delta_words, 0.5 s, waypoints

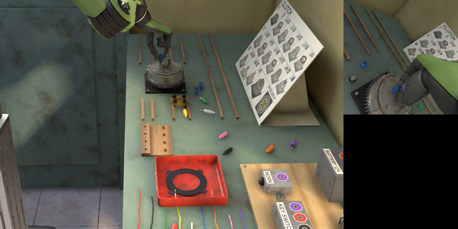R -17 710 1530, 12 98 -15, 88 -4 47, 4, tips 15 33 124, 16 60 125, 6 45 63, -10 43 56. Base. Camera 814, 2 53 85, 100 -3 0

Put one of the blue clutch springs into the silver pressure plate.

R right 1 down 5 ccw 1 close 4t501510497i501491496m500500500r500500500 B500500500
